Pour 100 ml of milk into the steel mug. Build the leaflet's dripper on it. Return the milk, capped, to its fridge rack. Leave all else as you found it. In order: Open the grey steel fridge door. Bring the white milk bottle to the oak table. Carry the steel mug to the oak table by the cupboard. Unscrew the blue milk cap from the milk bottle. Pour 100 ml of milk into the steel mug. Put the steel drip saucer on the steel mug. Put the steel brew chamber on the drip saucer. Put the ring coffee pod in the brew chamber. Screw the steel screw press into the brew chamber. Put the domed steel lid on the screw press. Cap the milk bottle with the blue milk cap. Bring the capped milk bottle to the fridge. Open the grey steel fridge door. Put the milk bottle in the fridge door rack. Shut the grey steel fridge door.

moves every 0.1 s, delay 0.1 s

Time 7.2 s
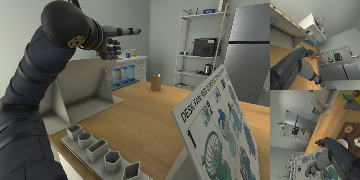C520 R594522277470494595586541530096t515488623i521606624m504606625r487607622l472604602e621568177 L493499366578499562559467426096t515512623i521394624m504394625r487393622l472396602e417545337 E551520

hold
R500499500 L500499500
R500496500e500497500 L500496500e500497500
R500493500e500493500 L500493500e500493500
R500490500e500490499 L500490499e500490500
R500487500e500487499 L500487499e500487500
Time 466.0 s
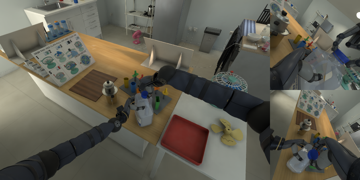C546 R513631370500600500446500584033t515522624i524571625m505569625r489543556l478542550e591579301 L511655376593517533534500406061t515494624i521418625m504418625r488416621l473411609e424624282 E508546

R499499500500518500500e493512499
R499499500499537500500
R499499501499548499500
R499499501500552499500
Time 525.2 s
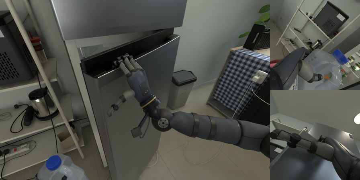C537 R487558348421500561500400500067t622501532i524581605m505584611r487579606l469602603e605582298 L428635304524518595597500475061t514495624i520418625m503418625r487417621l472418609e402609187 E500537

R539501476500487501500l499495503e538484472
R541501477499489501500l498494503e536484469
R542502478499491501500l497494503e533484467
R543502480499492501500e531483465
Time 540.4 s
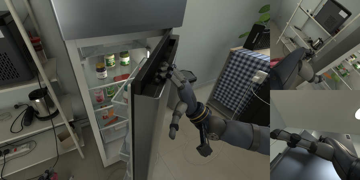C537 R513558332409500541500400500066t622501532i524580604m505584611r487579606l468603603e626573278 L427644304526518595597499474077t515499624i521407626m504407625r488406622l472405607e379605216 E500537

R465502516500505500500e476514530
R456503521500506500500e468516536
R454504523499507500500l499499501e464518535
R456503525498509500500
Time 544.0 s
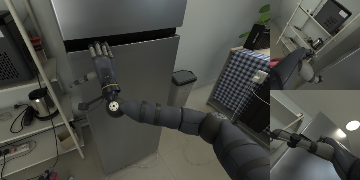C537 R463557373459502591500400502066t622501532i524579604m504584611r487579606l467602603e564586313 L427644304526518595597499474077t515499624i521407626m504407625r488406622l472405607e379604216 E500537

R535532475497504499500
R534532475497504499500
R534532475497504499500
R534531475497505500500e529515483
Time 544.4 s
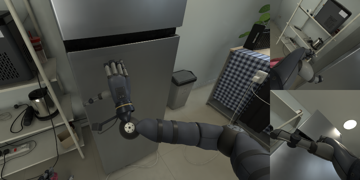C537 R478571362464507593499400507066t622501532i524579604m504584611r487579606l467602603e578595306 L427644304526518595597499474077t515499624i521407626m504407625r488406622l472405607e379604216 E500537

R534532475497505499500
R533531476497504499500
R534532476497504499500
R534532475497505499500
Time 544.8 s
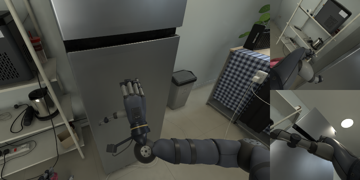C537 R493584352470511595498401511066t622501532i524579604m504584611r487579606l467602604e590601297 L427644304526518595597499474077t515499624i521407626m504407625r488406622l472405607e379604216 E500537

R533532474497505499500e525509477 L500500500
R533532475497504499500e525506477
R534531476497504499500e525506475
R534532475497505499500e524506474
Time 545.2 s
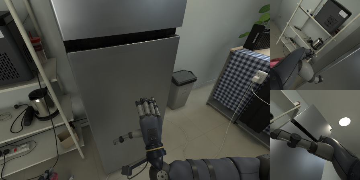C537 R508598341476516596497401516066t622501532i524579604m504584611r487579606l467602604e601604287 L427644304526518595597499474077t515499624i521407626m504407625r488406622l472405607e379605216 E500537

R534532475497505499500
R533531475497504500500
R533531475497504500500
R534532475497504499500
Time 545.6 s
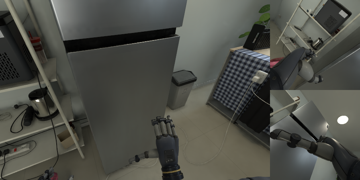C537 R522611330483521596498402520066t622501532i524579604m504584611r487579606l467602604e611606275 L427644304526518595597499474077t515499624i521407626m504407625r488406622l472405607e379605216 E500537

R534532476497505499500e517498477
R534531476497505499500e515497480
R531528477497504499500
R519518485
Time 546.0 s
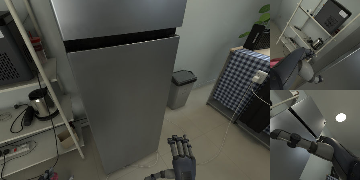C537 R537624319489525596498403525066t622501532i524579604m504584611r487579606l467602604e618604266 L427644304526518595597499474077t515499624i521407626m504407625r488406622l472405607e379605216 E500537

L500500500
hold
R499500501
hold
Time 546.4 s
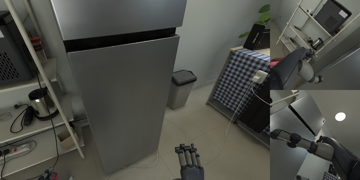C537 R540627317490526596498403526066t622501532i524579604m504584611r487579606l467602604e618604264 L427644304526518595597499474077t515499624i521407626m504407625r488406622l472405607e379604216 E500537

hold
hold
R500501501
hold
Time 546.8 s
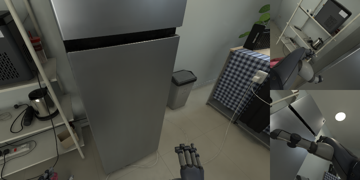C537 R540628317490526596498403526066t622501532i524579604m504584611r487579606l467602604e618604265 L427644304526518595597499474077t515499624i521407626m504407625r488406622l472405607e379605216 E500537

hold
hold
hold
hold
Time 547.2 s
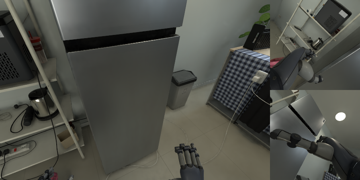C537 R540628317490526596498403526066t622501532i524579604m504584611r487579606l467602604e618604265 L427644304526518595597499474077t515499624i521407626m504407625r488406622l472405607e379605216 E500537

hold
hold
hold
hold
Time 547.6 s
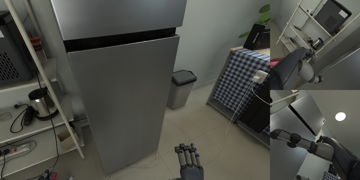C537 R540628317490526596498403526066t622501532i524579604m504584611r487579606l467602604e618604265 L427644304526518595597499474077t515499624i521407626m504407625r488406622l472405607e379605216 E500537

done
